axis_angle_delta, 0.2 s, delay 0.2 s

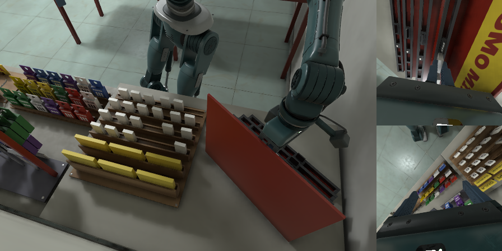R 416 25 375, 0 0 -100, 0 100 0, 110. L 257 701 198, 15 -1 -99, 99 -6 15, 10. Base. Camera 548 776 695, -33 -44 -84, -76 65 -4

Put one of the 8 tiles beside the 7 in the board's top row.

right position: 0.0 0.0 0.0
left position: 0.1 0.0 -0.5; rotation: -0.17 0.17 0.97 0.2; gripper: 2.0
base: 0.0 0.0 0.0
